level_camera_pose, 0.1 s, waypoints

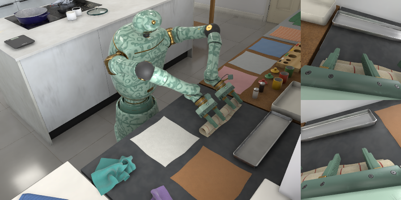R 297 907 1006, 61 53 -59, -69 0 -72, 60. L 421 906 1145, 61 53 -58, -69 0 -73, 60. Base. Camera 1734, -4 60 80, 100 6 0
R574727502561553441431500428060 L605727536561553442431500427060 B500500500

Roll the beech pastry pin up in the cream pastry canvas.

R570723506561553441431500428060 L601723541
